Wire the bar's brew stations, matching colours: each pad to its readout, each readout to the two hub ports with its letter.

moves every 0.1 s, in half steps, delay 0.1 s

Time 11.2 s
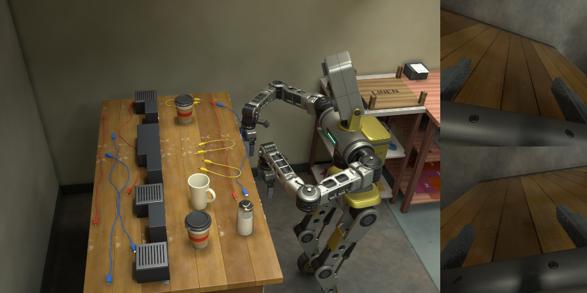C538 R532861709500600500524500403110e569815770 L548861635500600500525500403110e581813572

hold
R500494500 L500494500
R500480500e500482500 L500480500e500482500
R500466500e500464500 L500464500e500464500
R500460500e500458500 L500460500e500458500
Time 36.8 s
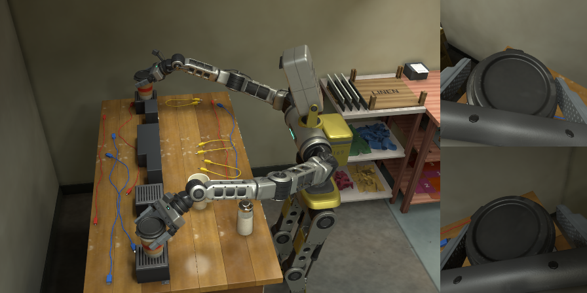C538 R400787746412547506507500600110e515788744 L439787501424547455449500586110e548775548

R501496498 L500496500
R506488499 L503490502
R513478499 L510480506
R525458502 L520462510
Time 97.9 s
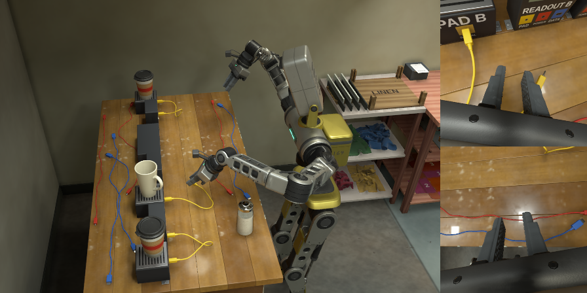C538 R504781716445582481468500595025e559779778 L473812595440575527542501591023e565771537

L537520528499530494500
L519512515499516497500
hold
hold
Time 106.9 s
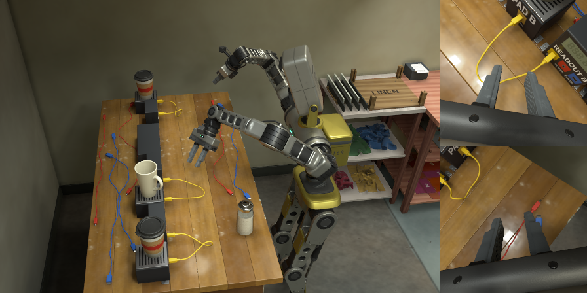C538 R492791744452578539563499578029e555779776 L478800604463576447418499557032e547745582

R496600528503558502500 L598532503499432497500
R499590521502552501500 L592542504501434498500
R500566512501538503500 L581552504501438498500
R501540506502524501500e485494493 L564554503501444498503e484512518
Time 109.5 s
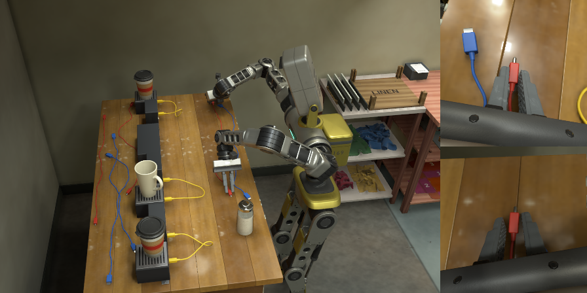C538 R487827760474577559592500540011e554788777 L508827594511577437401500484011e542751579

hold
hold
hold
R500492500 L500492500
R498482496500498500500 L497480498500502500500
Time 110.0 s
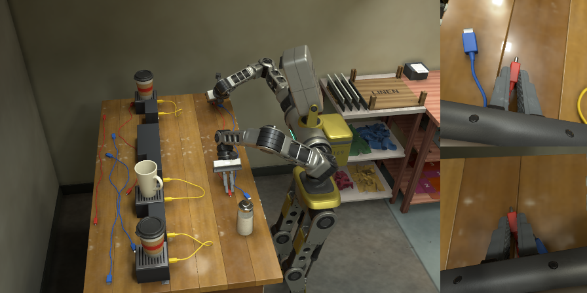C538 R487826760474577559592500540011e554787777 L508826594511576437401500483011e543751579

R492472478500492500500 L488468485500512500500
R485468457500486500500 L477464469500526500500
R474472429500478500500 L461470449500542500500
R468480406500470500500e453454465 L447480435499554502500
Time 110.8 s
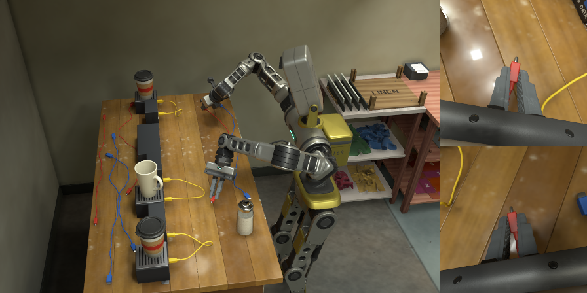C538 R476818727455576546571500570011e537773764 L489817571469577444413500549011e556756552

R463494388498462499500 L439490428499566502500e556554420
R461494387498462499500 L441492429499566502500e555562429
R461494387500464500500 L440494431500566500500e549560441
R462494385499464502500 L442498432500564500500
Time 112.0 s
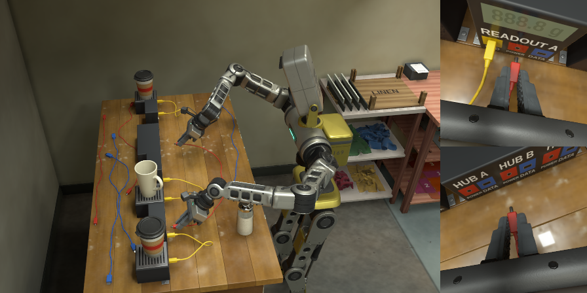C538 R452816652436577498497500600011e513768720 L461820542436576490485500599011e567777534

R467518441499480502500 L500500500
R469524466500490500500
R475520487500496500500
R486512496
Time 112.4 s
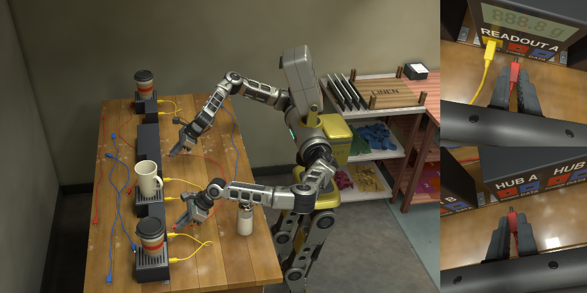C538 R445820643437577491486500599011e510773713 L461820542436576490485500599011e567777534

R494504501
hold
R499500502
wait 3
R488498500 L491500499499502497500
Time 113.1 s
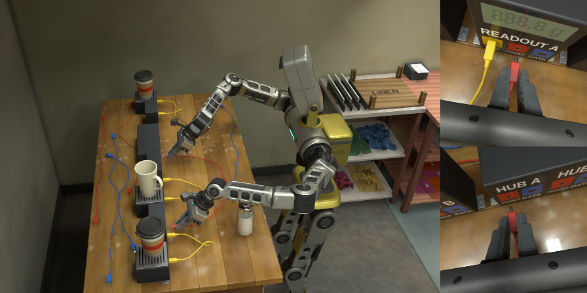C538 R444821643437577491486500599011e510773712 L461820542436576490484500599011e567777534

R479496499499498502500 L483502496
R481498497 L481502497
R485498497 L485500497
R483498496 L482498498
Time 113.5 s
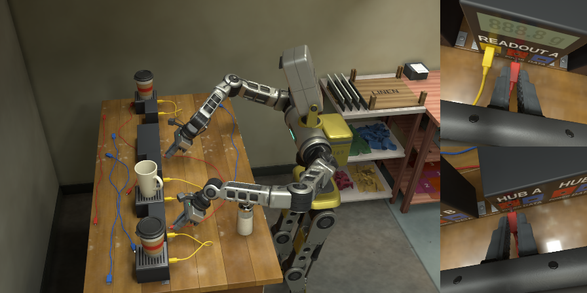C538 R441820642436577491486500599011e510775711 L458820541437577490485500599011e564777536

R478500498501500503500 L478500498501500503500
R479500499500500504500 L481500497
R482500498
L488500500
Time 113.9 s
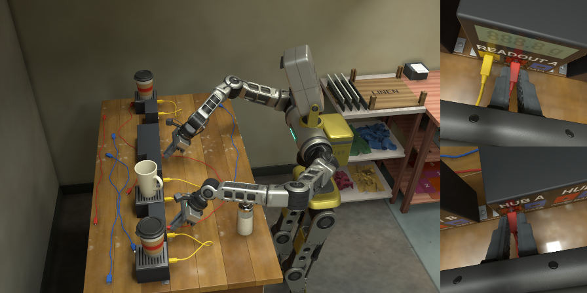C538 R439820642436577491485500599011e509775709 L456820541437577491485500599011e562777537

hold
hold
R482500498 L487500499
R478500498 L484500499
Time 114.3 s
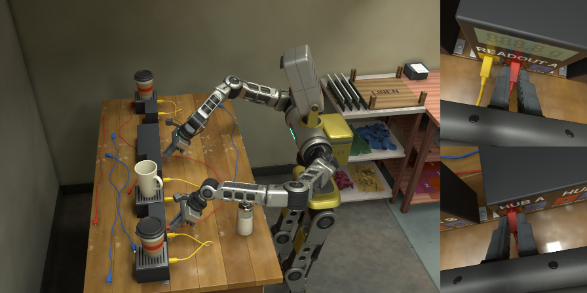C538 R439820642436577491486500599011e509775709 L456820541437577491485500599011e561777537

R473500497498500506500 L481502497500502504500
R472502496497500508500 L476502497498502506500
R467502496
R464502496 L478502498500500504500
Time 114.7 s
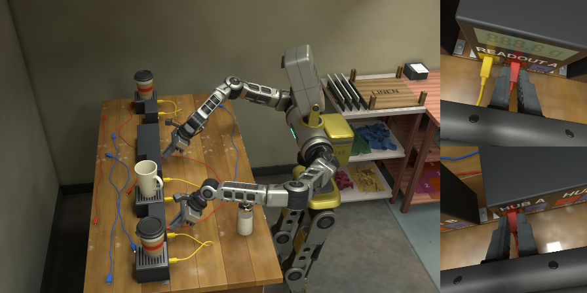C538 R439820642436577491486500599011e509776708 L456820541437577490486500599011e561777537

R463502495498500511500 L487500499501500503500
R464502496 L493500500
R478500498498500506500 L494500501500502500500
R490500501498500503500
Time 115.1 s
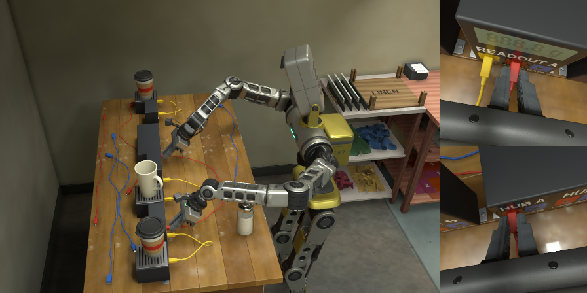C538 R439820642437577491486499599011e509776709 L456820541437577490486500599011e561777537

R493500500
R493500500
R493500500499500502500
hold
hold
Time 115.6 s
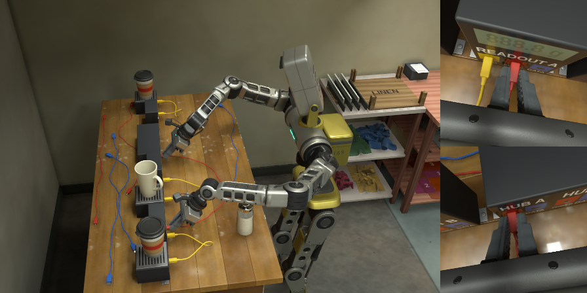C538 R439820642436577491485500599011e509775709 L456820541437577491486500599011e561777537

R497502501500500500500 L497502501500500500500
hold
hold
hold
L498500499
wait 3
R500500500500500500510 L499500502500500500510
R500502500500500500508 L499500502500500500508
hold
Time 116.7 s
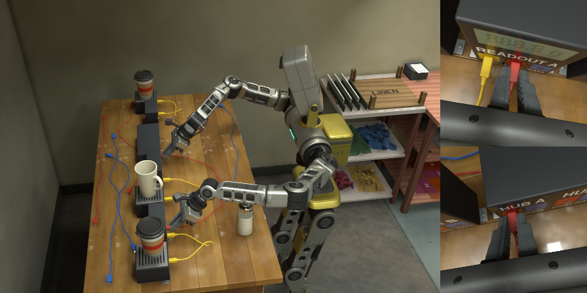C538 R439820642436577491485500599021e509775710 L456820541437577491486500599011e562777537

R500500500
hold
R500492500 L503496499
R504484500 L506486499499500502500
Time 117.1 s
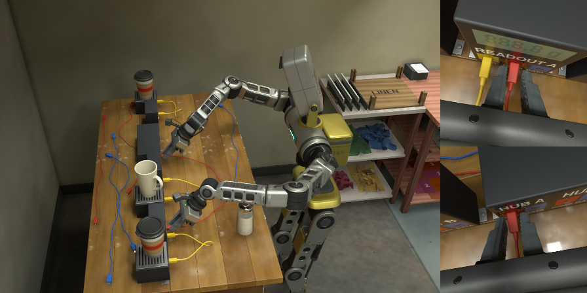C538 R439820642436577491485500599019e509775710 L455820541437577491486500599019e562777537

R516472512499502502500 L517464506499494502500
R531462529500506500500 L532444516501486498503
R547462556501510498500 L552434533502472497500
R559472583500516496504 L567436550502456494504
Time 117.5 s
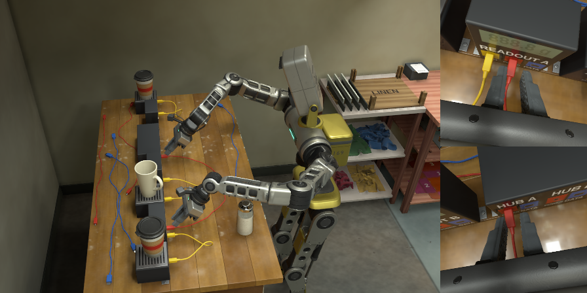C538 R443813646436576492488500599019e512770717 L461811543438577486478500598022e566772536

R565484603499520494500 L581448566502446494500
R568494613500520493503 L590462579502442494505e503444528
R569500615502520494500 L596476583504440493500e493442536
R569500615502522494500 L600488585504440493504e487446542
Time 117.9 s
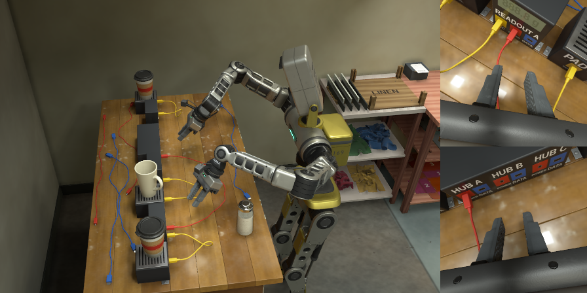C538 R460810672438579502504501600026e519767738 L482800561454580462437500578031e567760541

R567502614500522493500 L602502589506438494500e479450548
R567504614500522493504 L603512592507438493503e473456554
R570506614500522493500 L603520592507438493500e470460557
R570506614500522493500 L601532591508438495500
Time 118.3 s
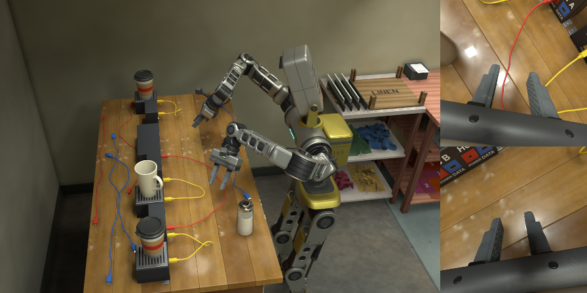C538 R473810694442581510518501598030e532770758 L501801578474583451412500547038e562750552

R569506615500522493500 L594544587507440497500
R570508614498522492503 L585556578508444495500e475468565
R570510614498522492500 L567554562507454497500e483472556
R569512615500522493500 L545544541504466498500e483490534
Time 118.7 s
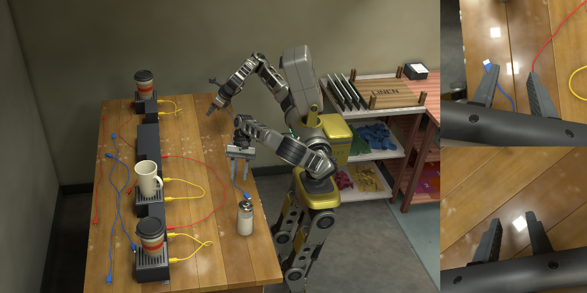C538 R488812719448584518534501594033e549781774 L520811595497585448400500506038e557744565

R567514610500522493500 L523528520504482498500e488500516
R565516603499520494500 L507512507
R552516586499516494500 L502502501501498498500
R538512560500512496500
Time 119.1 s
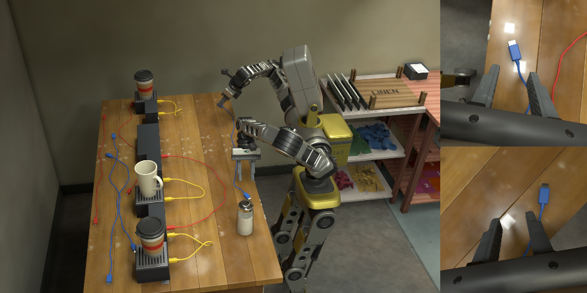C538 R502815742455586524548501588033e568797782 L525816599503586450400500494038e555744567

R520508532499508497500
R507504512
hold
hold
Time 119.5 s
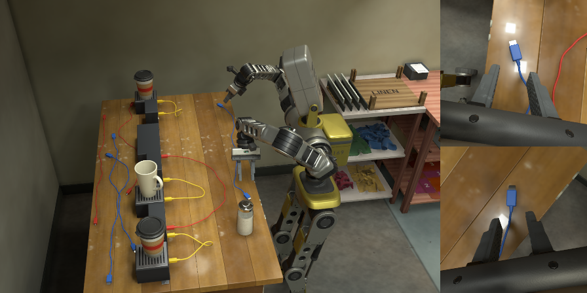C538 R506816748457587525552501586033e572801783 L525816599504586450400501493038e555744567

R497502501 L498502499
R490508505 L501510491502500501500
R482516510 L500518481
R471528515503500499500 L502530468
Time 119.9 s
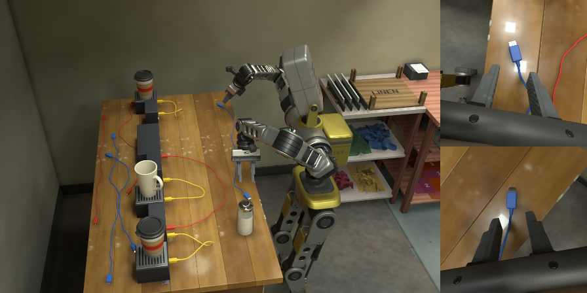C538 R504818749457587525552501586033e572801783 L525818597504587450400500493038e556745565

R464540520 L503540459500498500500
R469538518 L502542463
R480532513 L500534474499498502500
R488520507 L501522487
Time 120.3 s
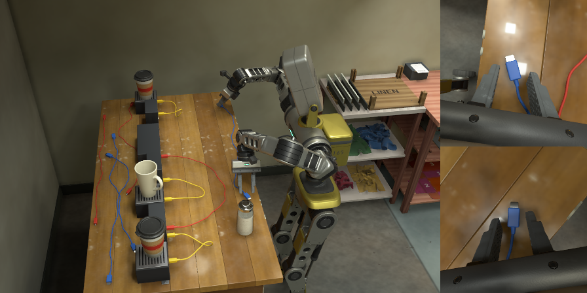C538 R497827753458587526552499586033e573801783 L525827589504587450400500492038e556749559

R495512504 L500512496
hold
hold
R500500500500500500467 L500502500500500500462
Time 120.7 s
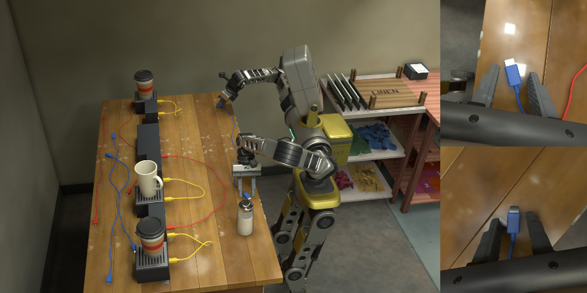C538 R497827753457587526552500586033e573801783 L525827589504587450400500492038e555750559

hold
hold
hold
hold
hold
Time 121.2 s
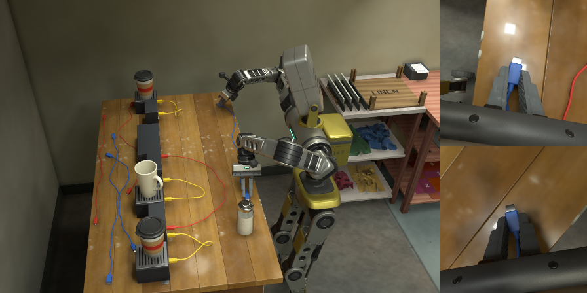C538 R497827753457587526552500586015e573801783 L525827589504587450400500492015e555750559

R498490499 L497492498
R497480493 L495482497500502500500
R489472476500496500500 L486472489500512500500
R479468455502490501500 L469466478500522500500
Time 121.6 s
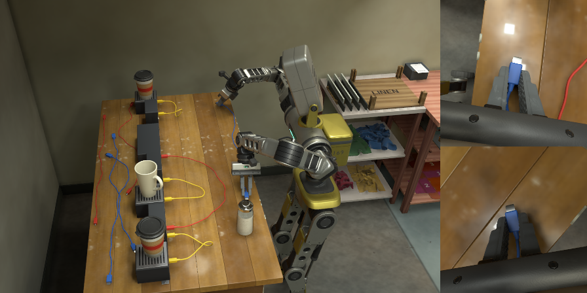C538 R495823750457586525550499587015e570799782 L523823587501587450400500498015e557749558

R464472430501486503500 L444470464497536501500
R453480406501482503500 L426478452494550501500
R448486396501480503500e419430467 L414484445496558502500e521518464
R448490393501480503500 L409486442496562502500e524526459
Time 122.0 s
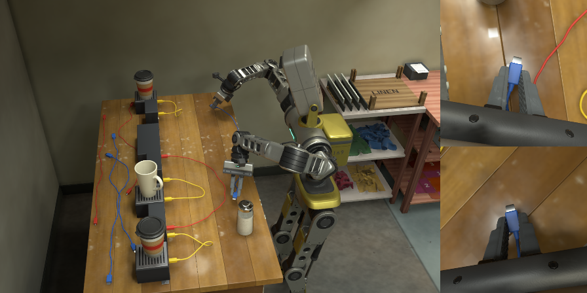C538 R486819732453586521539499592015e554786777 L509819578484586451405500530015e561752551

R449490394500480504500 L409488442495564504500e519548448
R449492391500480504500 L406490442495564504500
R445492389500478504500 L406492442495564504500
R445494389501478503500 L407494445497564505500
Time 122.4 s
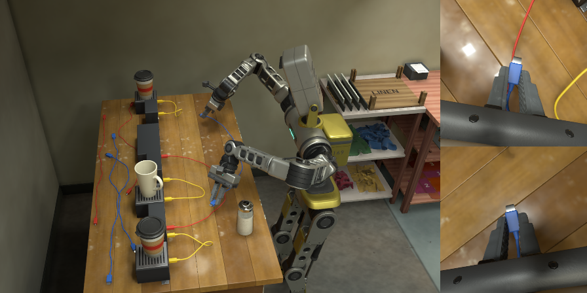C538 R475817708448584514525500597015e537774764 L489816565461584461429500571015e566761542

R447494390500478504500e435466423 L409494449498564506500
R447494390500478504500 L411496450498562506500
R447494390500478504500 L418504454498556506500
R446496392500480504500 L427512462500546504500
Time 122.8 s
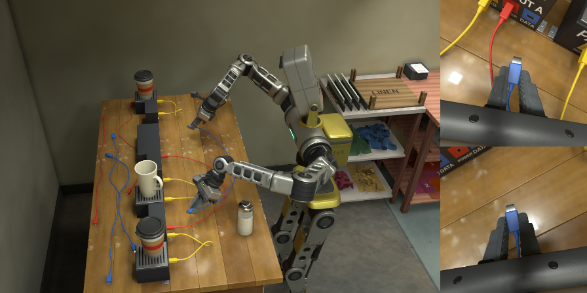C538 R462816680444583504507500600015e523769746 L468816553445582484471499596015e566769537

R447496394500480504500 L441518474498530503500
R450498397500480504500e466496416 L455522488499516502500
R450502404500480504500 L473518497502508501500
R450508415498482503500 L486510500
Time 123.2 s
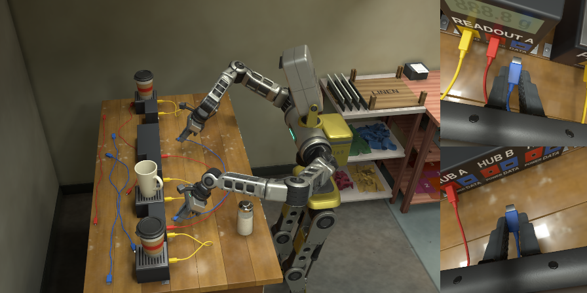C538 R452816660442582497494499600015e514769727 L460820550442581490482500598015e561773538

R453516439498488503500 L493504500
R461522465501494503500
R472518484
R483512496
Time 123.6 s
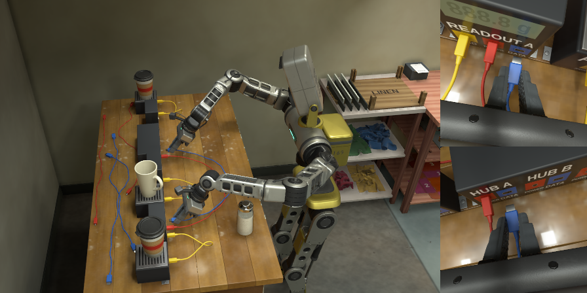C538 R444820650442581493488500599015e511773717 L459821550442581491483499598015e561774538

R492504502
hold
hold
R492500502500498488500 L494498498500500488500
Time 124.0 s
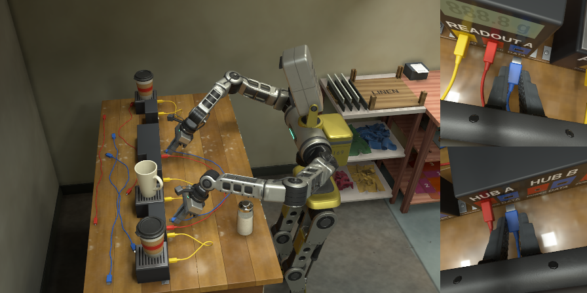C538 R443821651442582493488500599015e510773717 L459821550443582491483499598015e561774538

R483500501501498479500 L487498499501500479500
R487500499501498484500 L486500500501502484500
R494500498 L493500500e487492513
R496498500 L496498500
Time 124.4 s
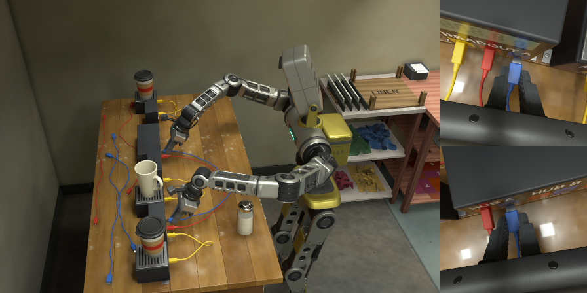C538 R440821650451587493487500599015e510775713 L456821550451587492484500599015e555773543

R493500500 L492498497
R485502497 L484502499501500503500
R479500496501500503500 L478500498
R481502497 L481500497
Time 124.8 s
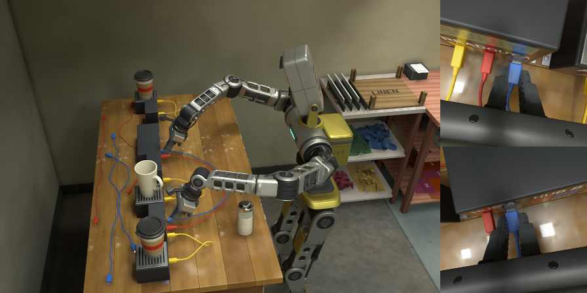C538 R439821650451587494487500599015e509776710 L455821550451587492483500599015e553773544

hold
hold
L485500497
R487500499
R484500499498500503500 L481500497498500506500
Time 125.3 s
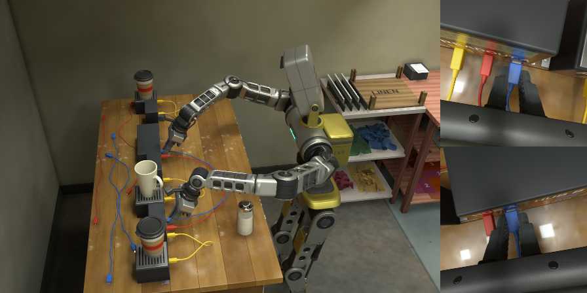C538 R438821650450587494487500599015e509776710 L455821549451587492483500599015e552773545

R479502499 L476500497
R478502498 L474500495498500506500
R476502497498500506500 L472500496
R475502498 L470500495499500509500
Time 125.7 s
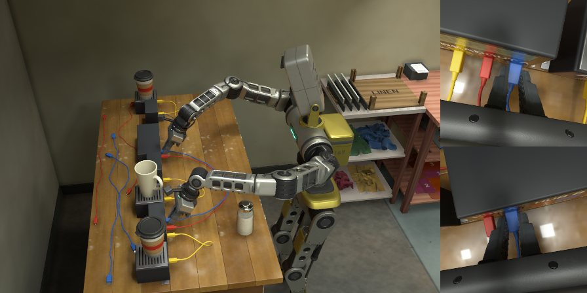C538 R438821650450586493487500599015e509776709 L454821549451587491484500599015e551773546

R478502498 L466502495
R485502497500500504500
R493500500499500502500
R496500500500500500500 L481500497498498506500
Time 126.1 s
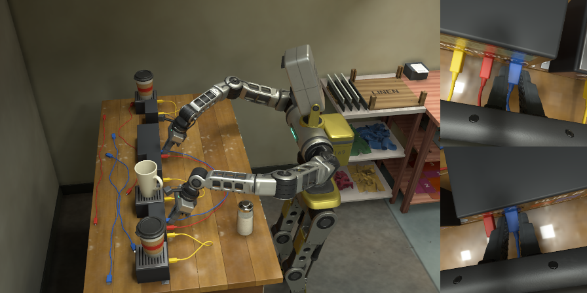C538 R438821650450586493487500599015e509776710 L454821549451587492484500599015e551773546

L492500497500498504500
L496500500
hold
hold
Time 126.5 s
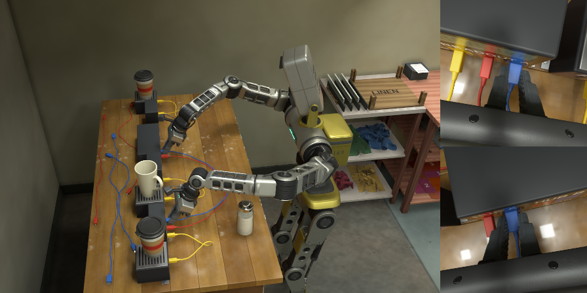C538 R438821650450587493487500599015e509776710 L454821549451587491483500599015e552773544

R497502501500500500500 L497502501500500500500
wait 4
R500500500
L500500500
hold
R500500500500500500510 L500500500500500500510
R500500500500500500509 L500500500500500500509
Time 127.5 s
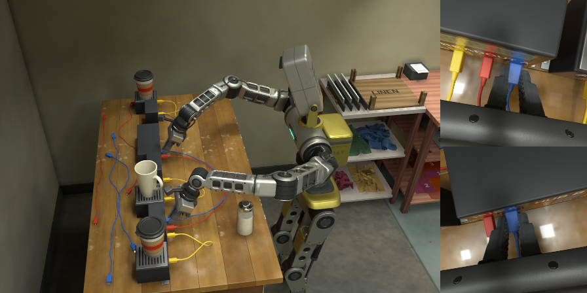C538 R438821650450586493487500599025e509776711 L454821549451586491484500599025e553773544

hold
R502494501 L500496500
R504486500 L504486500
R516470508499500502500 L517472504
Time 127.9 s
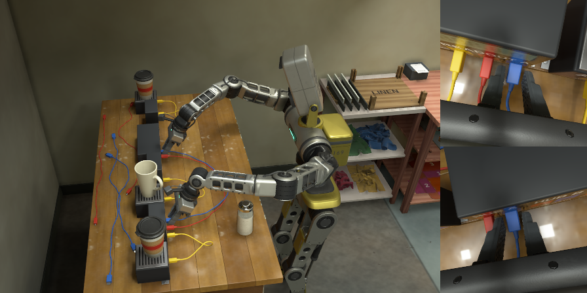C538 R438819650450586493487500599024e509775711 L454820549451586491484500599024e553772544

R534454522 L533460507501500503500
R550442541500500504500 L553452513501502503500
R562440559498500506500 L574450519499506502500
R568440572498500506500 L589450524499508502500
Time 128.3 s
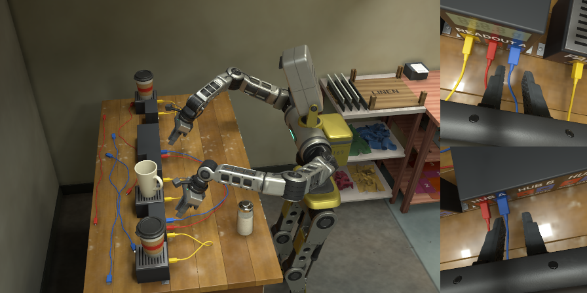C538 R448808658447585492487501599024e514768724 L465810552449586492486500599024e563769539

R571442579500500507500 L599452528501508503500
R572442580500500507500 L601452527501508503500e580500468
R571442581498500506500 L601454527501508503500
R570444580500500504500 L600454529499508502500
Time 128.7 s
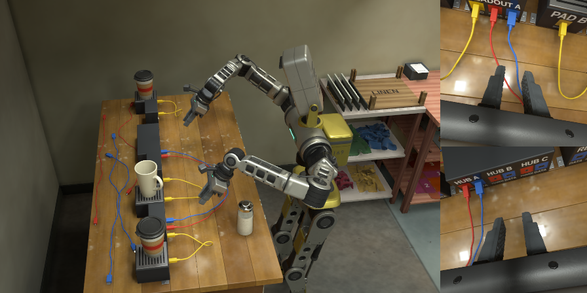C538 R464794676442581491486501599024e524764745 L487799558446584495492500600024e581769531

R567448576500500504500 L600454529500508500500
R554458561500500504500 L600454529502508501500
R538472541501500503500 L602454530501508503500
R519484522 L597456527499508502500
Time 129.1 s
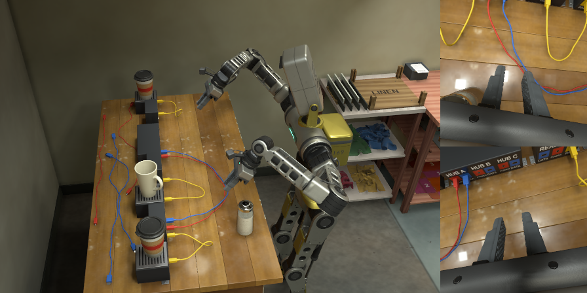C538 R476785689439579491486501599024e534765758 L510789565443582498497500600024e593775528

L589458524500506500500
L569468518500506500500e515516495
L546480513
L525490506501502498500
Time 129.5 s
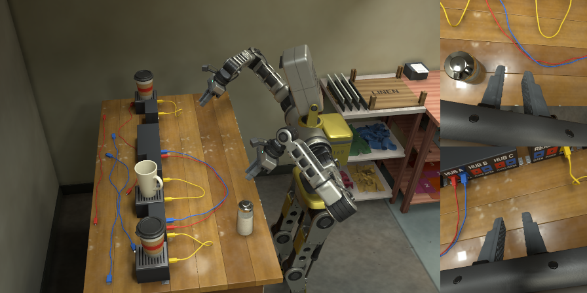C538 R477784690439579491486500599024e535765758 L525782569442582500501501600024e598778526

hold
hold
R500500500
hold
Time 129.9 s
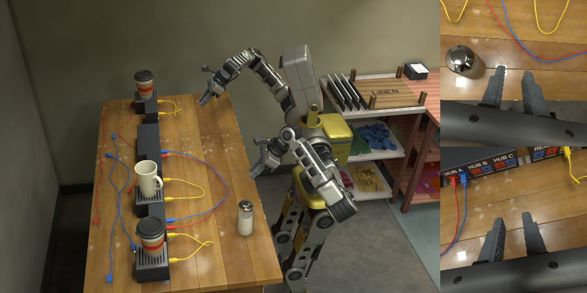C538 R476785690439579491486500599024e535765758 L526781569443582501502501600024e598778526

B500500502
B500500509
B500500519
B500500530
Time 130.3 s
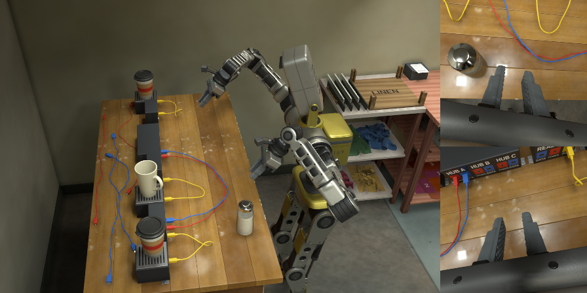C538 R475785686440579489483500599024e532765756 L529781567443582499499501600024e602778526

L501500498 B500500539
R501500498 B500500546
B500500553
R499500497 B500500561
